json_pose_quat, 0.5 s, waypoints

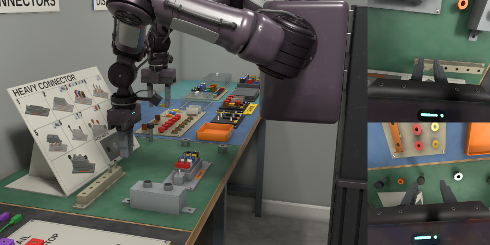R 519 -276 133, 0 0 -100, -100 0 0, 47. L 479 90 84, -1 0 -100, 0 100 0, 21. Base. Camera 11 1108 464, 28 -92 -26, -96 -29 0
{"right": {"position": [0.519, -0.276, 0.133], "rotation": [0.000, -0.706, 0.708, 0.002], "gripper": 0.047}, "left": {"position": [0.479, 0.090, 0.084], "rotation": [0.004, -0.001, -1.000, -0.001], "gripper": 0.021}, "base": [0.000, 0.000, 0.000]}

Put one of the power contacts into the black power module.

{"right": {"position": [0.522, -0.277, 0.132], "rotation": [0.001, -0.706, 0.709, 0.000]}, "left": {"position": [0.518, 0.111, 0.077], "rotation": [0.001, -0.001, -1.000, -0.001]}}
